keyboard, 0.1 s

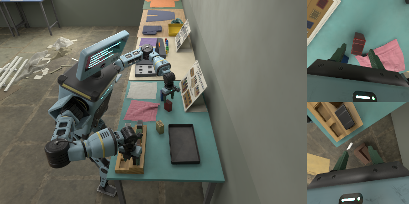R -135 969 660, -2 100 1, 93 2 -36, 60. L 104 1064 1296, 0 100 0, -78 1 -62, 68. Base. Camera 1975, -1 64 77, 100 2 0

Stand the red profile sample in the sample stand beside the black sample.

L> a1 f14 x9
